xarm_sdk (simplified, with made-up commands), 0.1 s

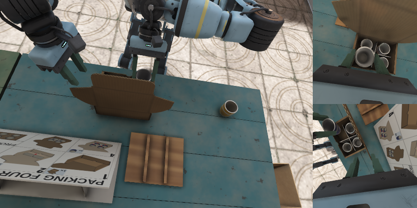R 640 -97 243, 4 28 -96, 100 -6 3, 36. L 527 63 151, 58 10 -81, 17 -99 0, 54. Base. Camera 879 104 697, -44 4 -90, -23 96 16
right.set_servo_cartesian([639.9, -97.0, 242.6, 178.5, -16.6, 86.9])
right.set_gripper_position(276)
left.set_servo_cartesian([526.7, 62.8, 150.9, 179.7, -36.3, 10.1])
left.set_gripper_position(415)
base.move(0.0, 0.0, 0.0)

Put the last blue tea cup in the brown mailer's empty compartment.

right.set_servo_cartesian([655.2, -107.1, 236.2, 179.6, -14.6, 96.1])
left.set_servo_cartesian([524.7, 52.3, 147.4, 179.7, -36.5, 9.8])
left.set_gripper_position(380)
base.move(0.1, -0.1, 0.0)
